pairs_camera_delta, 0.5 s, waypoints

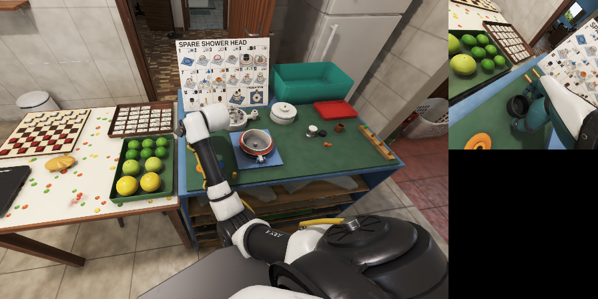R -94 -30 721, -3 64 77, -49 -68 55, 41, tips 15 8 124, 15 85 125, 6 44 74, -10 40 66, -22 39 59. Base. Camera 579, 2 -64 -76

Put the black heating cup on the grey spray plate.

position x=+0 y=+0 z=+0 rotation rx=+0.1 ry=+0.0 rz=+0.1 grip=-11 thumb thumb_x=+0 thumb_y=+8 thumb_z=+0 index index_x=+0 index_y=-9 index_z=+0 middle middle_x=+0 middle_y=+0 middle_z=+0 ring ring_x=+0 ring_y=+0 ring_z=+0 little little_x=+0 little_y=+0 little_z=-1 | base forward=+0 left=+0 turn_left=+0.0
